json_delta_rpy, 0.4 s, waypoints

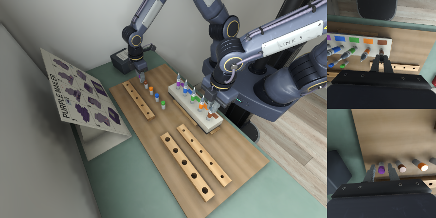R 481 -337 46, 0 0 -100, 6 100 0, 36. L 403 66 138, 0 0 -100, 6 100 0, 12. Camera 742 252 611, -33 -50 -80, -80 59 -4

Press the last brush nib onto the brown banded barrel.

{"right": {"position": {"x": 0.0, "y": 0.0, "z": -2.0}, "rotation": {"roll": 0.2, "pitch": -0.4, "yaw": 0.1}, "grip": 0.00}, "left": {"position": {"x": -1.6, "y": 1.2, "z": 0.0}, "rotation": {"roll": 0.3, "pitch": 0.1, "yaw": -0.3}, "grip": 0.27}}
